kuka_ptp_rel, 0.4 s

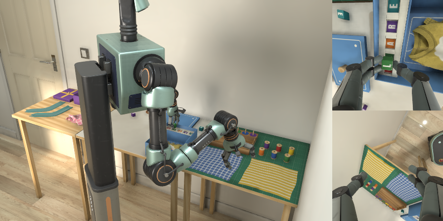R joints -11 12 128 10 -90 -153, 434 -269 1049, 42 0 -91, -85 34 -40, 92, tips 0 -55 146, 12 54 147, -12 54 147. L joints -3 19 94 12 -82 40, 434 373 904, 15 12 -98, -77 -60 -19, 19, tips 0 18 146, 12 -19 147, -12 -19 146. Torso joints 916. Base. Camera -313 -1114 1819, 38 81 -44, 91 -42 0

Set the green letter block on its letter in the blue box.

R: GRIP(92.0)
L: PTP_REL {A1 0.34, A2 -0.67, A3 -1.93, A4 -0.58, A5 1.55, A6 -0.48}
L: GRIP(4.2)
